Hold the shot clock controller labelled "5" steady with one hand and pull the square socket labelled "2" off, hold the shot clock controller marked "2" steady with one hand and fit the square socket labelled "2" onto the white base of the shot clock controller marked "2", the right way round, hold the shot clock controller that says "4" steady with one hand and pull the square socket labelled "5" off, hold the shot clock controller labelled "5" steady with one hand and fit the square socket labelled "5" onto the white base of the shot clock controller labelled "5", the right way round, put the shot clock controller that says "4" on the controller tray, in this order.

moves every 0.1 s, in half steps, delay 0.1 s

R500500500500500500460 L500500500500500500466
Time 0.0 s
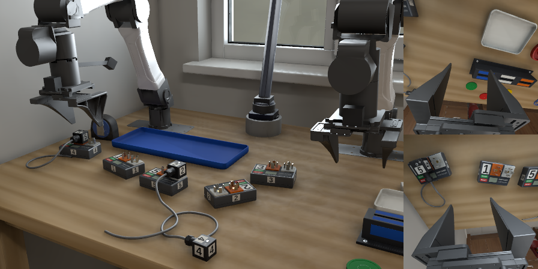C519 R432575488502600500591498458075 L565577429498600501591502459075

R510502489499492486460 L471500492492498500500
R525506474498480464460 L426500482480492501500
R560518451496468448477 L379500483470492503500
R602536429498460437500 L334500492463496507500
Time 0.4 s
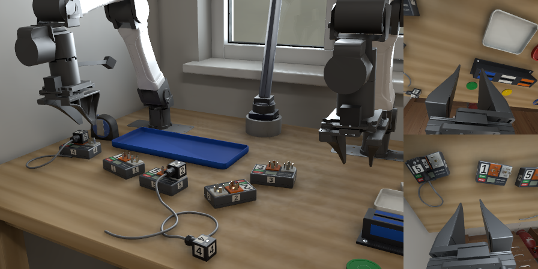C519 R433575486507600499592493461026 L562577429499600499592501460041

R641554428501458436500 L314504504462500511500
R667560432504458437500 L315512519466500514500
R672562435502462446500 L322516531471498515500
R657564441495468454500 L328514538473496517500
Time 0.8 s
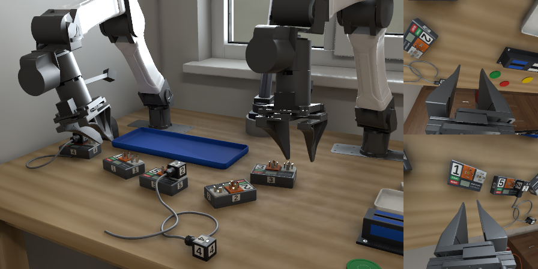C519 R449583476531595503593470478024 L537577434493599485589499455041

R624564459498476464500 L330512544474496520500
R592564479501484471500 L330512554476498522500
R560558492505490478500 L334514563479498523500
R535546500 L335516569483500523500
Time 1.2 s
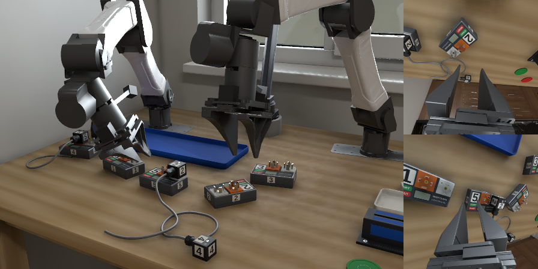C519 R467590471545589508589456489024 L514578444485596476587501451041

L343520574484500520500
L355524573488500517500
L376526560491500514500
L405530541494498510500
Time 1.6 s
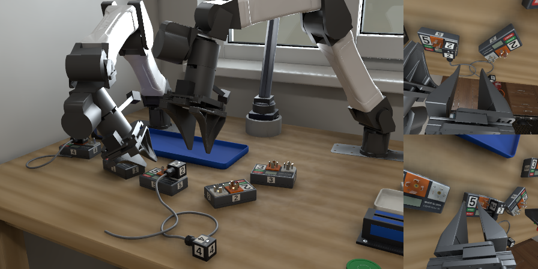C519 R470592471548587511588453489024 L493580457476593472584506447041

L432526518
L458520504
hold
hold
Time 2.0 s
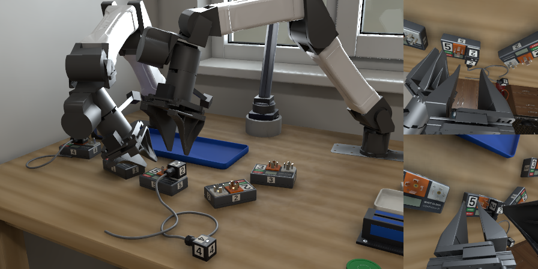C519 R470592471548587510588453489024 L484583462474592472584507446041

L484508493496498501500
L489516490502504500500
R506522499501498496500 L495526487507510496500
R501520496499502496500 L494544485
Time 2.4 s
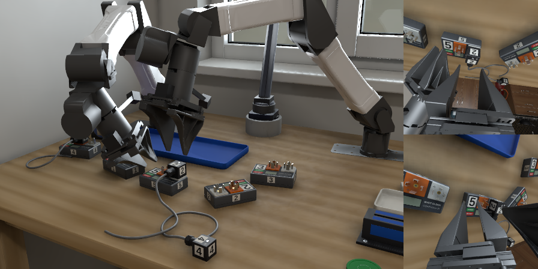C519 R470592471548587510588453489024 L484583461473592471584508447041

R496522493497506495500 L491558490506510499500
R497538495499506496500
R500550500503506495500 L492540494501506506500
R500552500505504495500 L495534497501504504500
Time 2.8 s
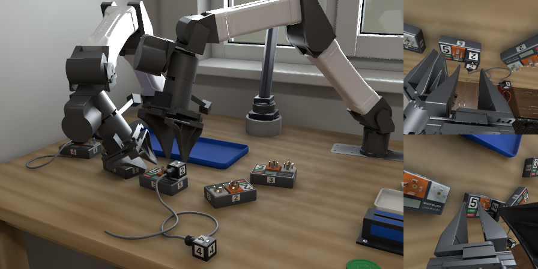C519 R469594472548587510588453488024 L484587461474593474583508444041

R500548500505502497500 L495526497
R500542500 L493514496499500506500
R498540500504500499500 L490508494499500506500
R485554495500496510500
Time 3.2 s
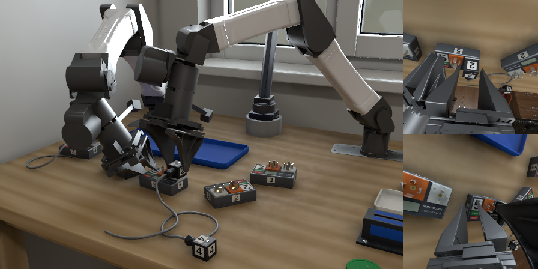C519 R469597471548587510587453488025 L484592461474593474582507444041

R469572491498492519500 L495504495499500504460
R467574489497490521500
R467574491
hold
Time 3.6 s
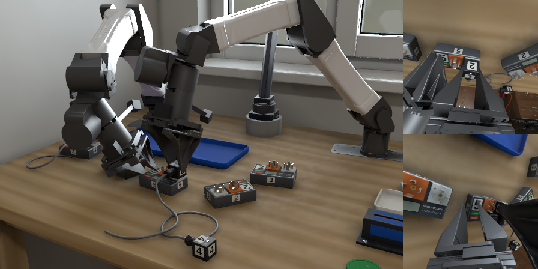C519 R469598471547587510588454488025 L484592461474593474582507444028

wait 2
R458594485496490528491 L479458489493500516500
R446614482494486536500 L463410482488498527500
R429640480494482545500 L447360473481498541500
R419660478491480551500 L433310466472496558500
R416662476492480553500 L420258457466496574500
R416660476492480553506 L417230454463494579500
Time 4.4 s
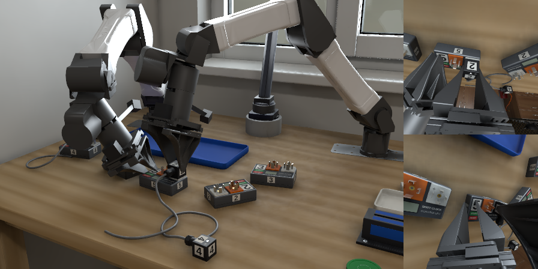C519 R469598471548587510588453489020 L484591461473593473582508444027

R425646477492482547500 L449308473479498544500
R431630479494484543500 L484404493497500505500
R440614481494486536500 L516494508510500479500
R449602483495488532500 L557582524520500452500
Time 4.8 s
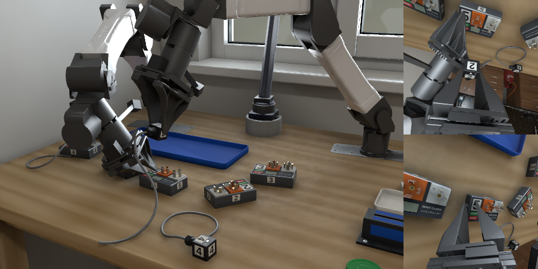C519 R469598471547587510588454489020 L475566457454582465579520443027

R449598483
hold
hold
R449600483
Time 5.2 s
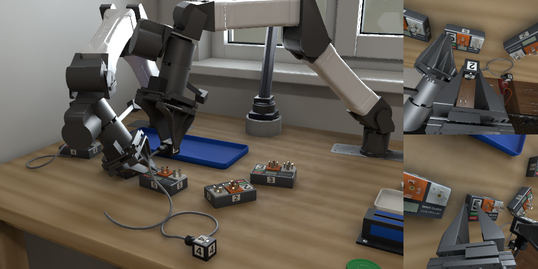C519 R469598471548587510588453489020 L481579459471592472582508443027

hold
hold
R463522498496490517510
R473454508496494507505 L509494504
R466434504489490507500 L537468502503504497500
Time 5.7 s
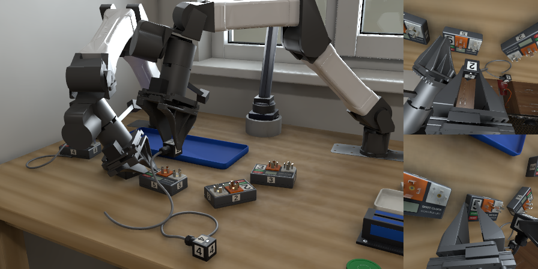C519 R469598471548587510588453489022 L482579460473592473582507444027

R462426488479482509500 L574436501505508495500
R464432461457468516500 L617406508505512495500
R472444441438450525500 L648374509505516497500
R491454443429434531500 L663358503504526501500
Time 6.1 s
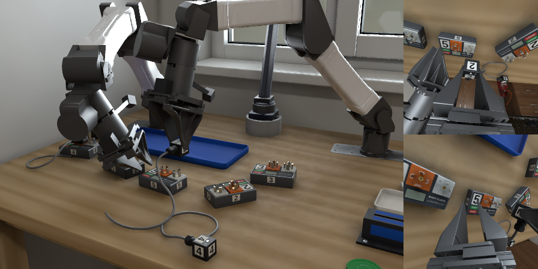C519 R466593470545589508589455495025 L488578460477594475582505442027

R505460443424420536500 L658368492504538501500
R525464451423412541500 L618410450506550501500
R535466455426408542500 L568460404506560499500
R535464449424408544500 L517504362502566501500
